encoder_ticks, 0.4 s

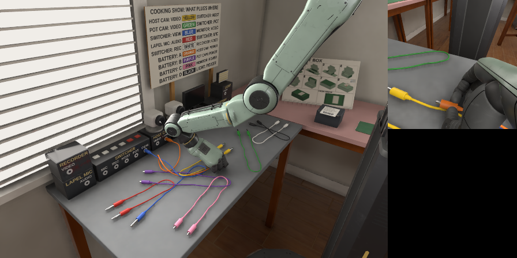R joints -8 19 48 -12 -107 -153, 413 -42 -2, -2 -47 -88, -99 14 -6, 0, tips 22 42 128, 25 67 130, 8 52 83, -14 48 74. Torso joints 825. Base. Camera 56 727 635, 46 -75 -48, -85 -52 1
1957,2264,2591,1909,827,306,0,22,42,128,25,67,130,8,52,83,-14,48,74,825,0,0,2048

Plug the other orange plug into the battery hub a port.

1957,2263,2595,1909,824,305,0,25,64,116,29,46,117,8,52,78,-14,50,69,825,0,0,2048
